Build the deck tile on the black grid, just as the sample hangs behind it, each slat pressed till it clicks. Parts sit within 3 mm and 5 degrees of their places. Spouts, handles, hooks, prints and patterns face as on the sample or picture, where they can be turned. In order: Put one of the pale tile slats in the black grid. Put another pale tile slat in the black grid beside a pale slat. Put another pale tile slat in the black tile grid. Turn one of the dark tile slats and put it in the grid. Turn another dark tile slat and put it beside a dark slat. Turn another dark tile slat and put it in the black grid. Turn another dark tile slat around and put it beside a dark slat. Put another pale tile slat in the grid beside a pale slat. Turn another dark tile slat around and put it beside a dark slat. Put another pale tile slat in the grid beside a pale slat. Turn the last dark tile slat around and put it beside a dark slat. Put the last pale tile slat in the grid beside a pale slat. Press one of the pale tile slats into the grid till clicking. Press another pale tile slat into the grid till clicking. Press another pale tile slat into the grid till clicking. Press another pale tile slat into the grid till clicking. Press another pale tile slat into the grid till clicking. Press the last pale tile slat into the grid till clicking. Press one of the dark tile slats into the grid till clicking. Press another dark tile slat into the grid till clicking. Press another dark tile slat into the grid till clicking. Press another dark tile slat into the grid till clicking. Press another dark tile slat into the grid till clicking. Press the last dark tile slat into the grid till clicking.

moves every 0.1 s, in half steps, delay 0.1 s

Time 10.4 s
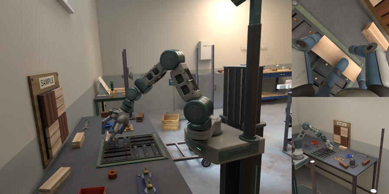C511 R447602499446584493486500599140t500421658i541500658m500579657r513500636e532504478

R521520540e492502528
R510512521e496502514
hold
hold
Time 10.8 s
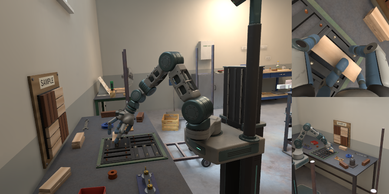C511 R452607508446584492485500599140t500421658i541500658m500579657r513500636e532505484

hold
R500510500
R502520499
R500522500
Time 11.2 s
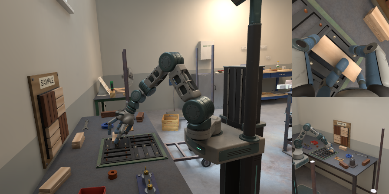C511 R452607508446584492485500599140t500421658i541500658m500579657r513500636e531506484

R500520500
R500516500
R500514500
hold
